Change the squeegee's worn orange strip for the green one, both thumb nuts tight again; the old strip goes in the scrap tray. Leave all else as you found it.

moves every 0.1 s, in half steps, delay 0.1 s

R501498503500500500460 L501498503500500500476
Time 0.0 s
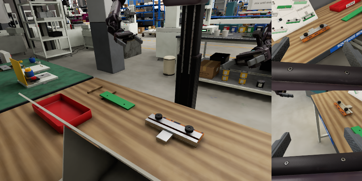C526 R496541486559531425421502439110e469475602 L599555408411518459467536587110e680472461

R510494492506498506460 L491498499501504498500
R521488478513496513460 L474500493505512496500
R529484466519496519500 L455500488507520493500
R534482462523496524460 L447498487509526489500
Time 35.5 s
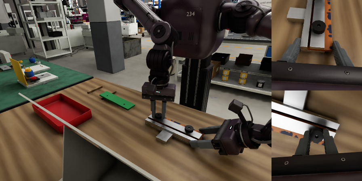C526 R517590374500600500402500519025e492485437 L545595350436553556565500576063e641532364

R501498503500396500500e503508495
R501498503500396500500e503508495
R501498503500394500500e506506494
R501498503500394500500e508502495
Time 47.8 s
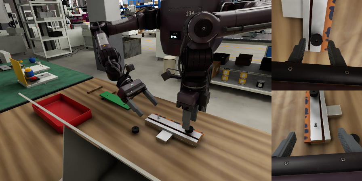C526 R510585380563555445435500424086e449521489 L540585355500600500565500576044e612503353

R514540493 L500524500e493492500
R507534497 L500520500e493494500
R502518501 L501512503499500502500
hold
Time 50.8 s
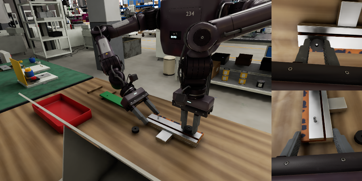C526 R512594379563555445434500424063e451526485 L540590355500600500421500561027e610497354

L502500501500396500500
L502500501500396500500e496504500
L503500499500396500500e494492501
L503500499500396500500
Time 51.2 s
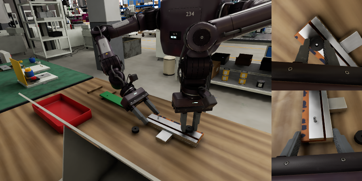C526 R512594378563555445434500424063e451526486 L540590355500600500401500486027e610497354

L503500499500396500500e498508499
L503500499500396500500e494496501
L504500500500396500500
L504500500500396500500e501506498
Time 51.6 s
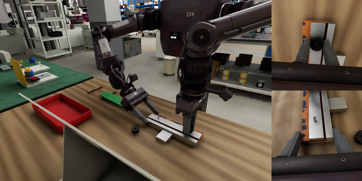C526 R512594378563555445435500424063e451526485 L539590355500600500441500419027e609496354

L504500500500396500500e496500500
L503500502500396500500e493498500
L503500502500396500500
L503500502500396500500e497498501
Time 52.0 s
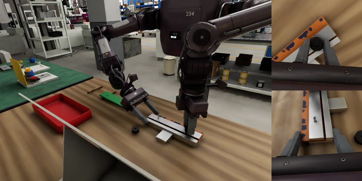C526 R512594378563555446435500424063e451526485 L540590355500600500517500401027e609496354

L503500502500396500500e494492501
L503500502502402501500
L503500502502430501500
L503500502502460501500
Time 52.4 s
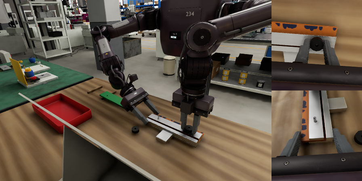C526 R512594378563555446435500424063e451526485 L540590355500600500579500439027e610496354

L503500502502474501500
L502500504500476500500e496500500
L502500504500476500500
L501500503502478501500
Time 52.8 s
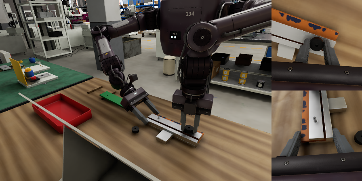C526 R512594378564555446435500424063e451526485 L540590355500600500591500458027e610497354

L501500503502478501500e501514498
L500500504500478500500e504558493
L501500503500480500510e507576493
L502500501502490501508
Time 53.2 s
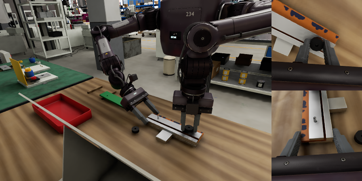C526 R512594379564555446435500424063e451526485 L540590355500600500597500474027e611503353

L502500501
hold
L501498503500520500500e496490500
L501498503500564500500e489456502
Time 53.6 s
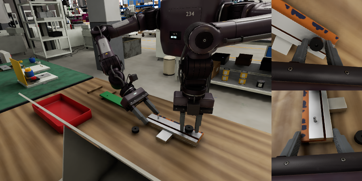C526 R512594379563555446435500424063e451526485 L540590355500600500597500475035e612508353

L499498502499596502500e484430506
L500496500499604502500e483440508
L502498501500604500500
L503500502500606500500
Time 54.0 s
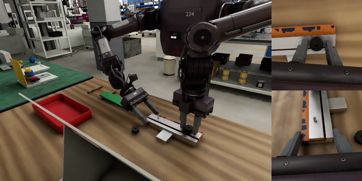C526 R512594379563555446435500424063e451526485 L540590355499600500557500418035e610496354

L502498501500606500500e491482503
L502498501499606502500
L501498503497606501500
L502498501498606499500
